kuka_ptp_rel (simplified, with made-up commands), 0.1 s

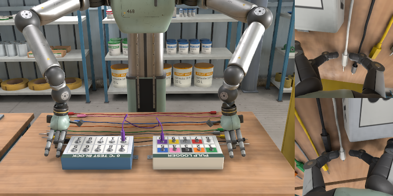R joints 71 48 -117 89 -50 -20 131, 474 -349 6, 8 -12 -99, 100 -1 8, 22, tips 0 -20 128, 23 103 129, 0 19 130, -23 103 129. L joints 69 51 -115 88 -49 -21 126, 470 376 2, 9 13 -99, -100 0 -9, 23, tips 0 21 128, 23 -103 129, 0 -20 130, -23 -102 129. Torso joints 881. Base. Camera 1563 67 671, -92 -3 -38, -3 100 -2

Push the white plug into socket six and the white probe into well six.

R: PTP_REL {A1 0.06, A2 -0.01, A3 0.05, A4 0.08, A5 -0.13, A6 -0.02, A7 0.09}
R: GRIP(12.6)
L: GRIP(15.4)
L: SET_middle({middle_x 0.0, middle_y 1.0, middle_z -0.4})
